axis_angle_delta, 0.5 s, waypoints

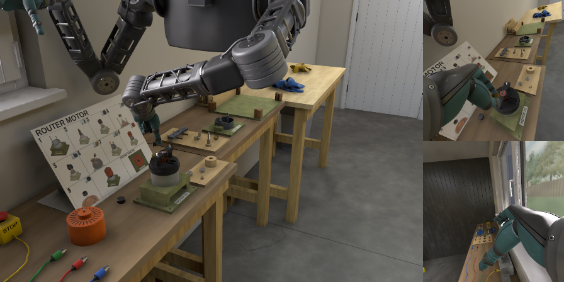R 475 -318 1425, 56 55 -62, 83 -40 39, 96, tips 15 -12 123, 21 106 124, 4 106 125, -13 107 122. L 238 -81 1064, -19 17 -97, 67 74 0, 2, tips 15 -34 124, 16 -57 125, 7 -45 63, -10 -43 55. Base. Camera 1146 597 1548, -81 -44 -40, -47 88 -1

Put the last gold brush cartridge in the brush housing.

right thumb: 0.0 0.0 0.0
left position: -3.0 2.4 -0.5; rotation: 0.00 0.00 -1.00 34.9; gripper: 0.0; thumb: 0.2 -1.2 -0.3; index: 0.2 1.0 -0.4; middle: 0.0 0.0 0.0; ring: 0.0 0.1 0.1
base: 0.0 0.0 0.0
